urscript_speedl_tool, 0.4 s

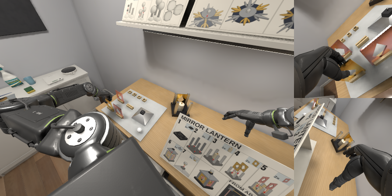R 414 414 243, 0 100 0, -45 0 89, 81, tips 13 -10 103, 18 89 104, 3 90 105, -11 90 102, -24 88 86. L -298 540 529, 0 100 0, -61 0 -79, 18, tips 13 -24 104, 18 -55 105, 3 -55 105, -11 -55 102, -23 -56 92. Base. Head 52 44. Camera 655, 0 69 72, 100 0 0

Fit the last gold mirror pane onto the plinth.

speedl(in_tool([0.000, 0.000, 0.000, 0.00, 0.00, 0.00]), a=5) # right
rq_move(0) # right
set_thumb([0.000, 0.000, 0.000]) # right
set_index([0.000, 0.000, 0.000]) # right
set_middle([0.000, 0.000, 0.000]) # right
set_ring([0.000, 0.000, 0.000]) # right
set_little([0.000, 0.000, 0.000]) # right
speedl(in_tool([0.000, 0.000, 0.000, 0.00, 0.00, 0.00]), a=5) # left
rq_move(229) # left
set_thumb([0.001, -0.015, 0.000]) # left
set_index([0.001, 0.017, 0.000]) # left
set_middle([0.000, 0.010, 0.000]) # left
set_ring([0.000, 0.012, 0.000]) # left
set_little([0.000, 0.013, 0.000]) # left
set_base([0.000, 0.000, 0.000])
set_head([0.00, 0.00])
